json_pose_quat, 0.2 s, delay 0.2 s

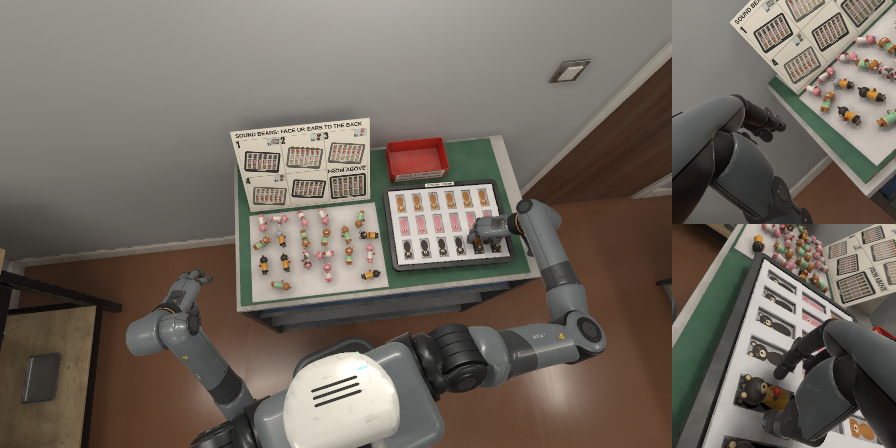R 302 -584 947, 0 0 -100, 57 82 0, 19, tips 17 22 123, 26 71 125, 6 44 73, -13 40 65. L 419 249 1111, 0 -1 -100, -89 45 0, 96, tips 17 13 122, 29 -106 123, 6 -107 125, -18 -107 121. Base. Camera 129 -19 2093, 33 -13 -93, -39 -92 -1
{"right": {"position": [0.302, -0.584, 0.947], "rotation": [0.001, 0.296, 0.955, 0.002], "gripper": 0.019, "thumb": [0.017, 0.022, 0.123], "index": [0.026, 0.071, 0.125], "middle": [0.006, 0.044, 0.073], "ring": [-0.013, 0.040, 0.065]}, "left": {"position": [0.419, 0.249, 1.111], "rotation": [0.002, 0.526, -0.850, 0.002], "gripper": 0.096, "thumb": [0.017, 0.013, 0.122], "index": [0.029, -0.106, 0.123], "middle": [0.006, -0.107, 0.125], "ring": [-0.018, -0.107, 0.121]}, "base": [0.000, 0.000, 0.000]}

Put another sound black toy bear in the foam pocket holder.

{"right": {"position": [0.320, -0.529, 0.982], "gripper": 0.010, "thumb": [0.017, 0.028, 0.123], "index": [0.026, 0.065, 0.124], "middle": [0.006, 0.044, 0.074], "ring": [-0.013, 0.040, 0.066]}}
